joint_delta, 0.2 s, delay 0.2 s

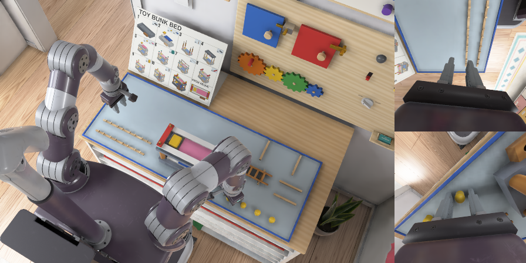R joints 21 26 63 90 6 1 3, 313 -283 725, 0 0 -100, 50 87 0, 37. L joints 10 32 10 117 0 20 70, 399 248 869, 0 0 -100, -98 18 0, 30. Torso joints 685. Base. Camera -105 -379 2188, 38 21 -90, 47 -88 -1

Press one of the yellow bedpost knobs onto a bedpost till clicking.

R500503497501498499502474 B500500500
